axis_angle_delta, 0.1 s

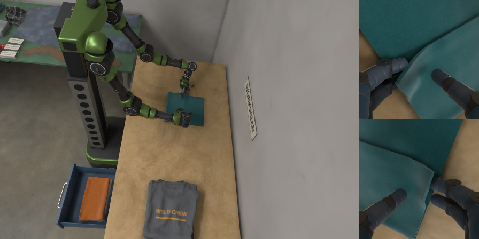R 551 -160 833, 0 31 -95, 26 -92 -31, 29, tips 0 -24 145, 12 22 146, -12 22 146. L 588 70 833, 1 -31 -95, -63 -74 24, 30, tips 0 24 146, 12 -23 147, -12 -22 146. Base. Camera 383 -1261 2432, 9 56 -82, 99 -1 10

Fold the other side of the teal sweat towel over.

right position: 0.3 -0.4 0.2; rotation: 0.16 -0.96 0.23 0.1; gripper: 3.3; thumb: 0.0 -0.2 0.1; index: 0.0 0.4 0.1; middle: 0.0 0.2 0.0
left position: 0.4 0.3 0.3; rotation: -0.10 -0.80 0.60 0.1; gripper: 3.3; thumb: 0.0 0.2 0.0; index: 0.0 -0.1 0.0; middle: 0.0 -0.3 0.0
